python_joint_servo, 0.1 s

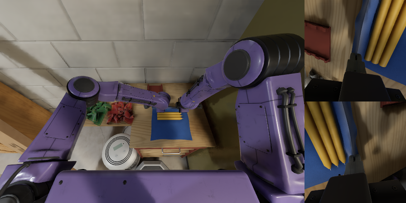R joints 133 -8 5 114 25 5 -109, 513 -196 912, 38 0 -92, 92 0 38, 2. L joints 96 4 62 89 -88 -72 24, 514 -52 914, 39 0 -92, -92 1 -39, 2. Torso joints 826. Base. Head 0 54. Camera 123 0 1532, 58 0 -81, 0 -100 0
right.servo_j([2.315, -0.132, 0.079, 1.988, 0.440, 0.085, -1.900])
right.gripper.move(0.002)
left.servo_j([1.675, 0.066, 1.078, 1.549, -1.544, -1.262, 0.414])
left.gripper.move(0.002)
torso.move(0.826)
base.move(0.000, 0.000, 0.000)
head.move(-0.001, 0.949)

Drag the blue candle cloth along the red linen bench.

right.servo_j([2.331, -0.047, 0.137, 2.116, 0.314, 0.369, -1.972])
right.gripper.move(0.001)
left.servo_j([1.723, 0.050, 1.028, 1.666, -1.681, -1.280, 0.614])
left.gripper.move(0.001)
head.move(-0.001, 0.946)
